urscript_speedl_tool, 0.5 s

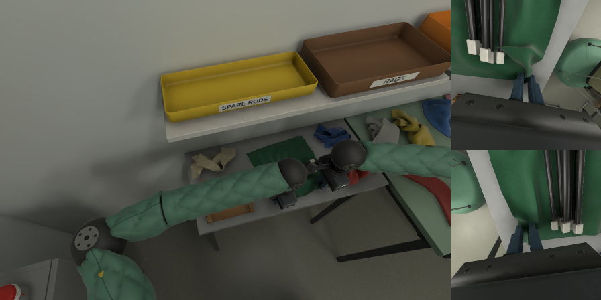R 334 735 303, 0 100 0, -31 0 95, 13. L 161 735 246, 0 100 0, 31 0 -95, 10. Base. Camera 748, -2 85 52, 100 3 0

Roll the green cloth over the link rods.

speedl(in_tool([-0.001, 0.015, 0.000, 0.01, 0.00, 0.00]), a=5) # right
rq_move(248) # right
speedl(in_tool([0.001, -0.012, 0.000, 0.01, 0.00, 0.00]), a=5) # left
rq_move(238) # left
set_base([0.000, 0.000, 0.000])
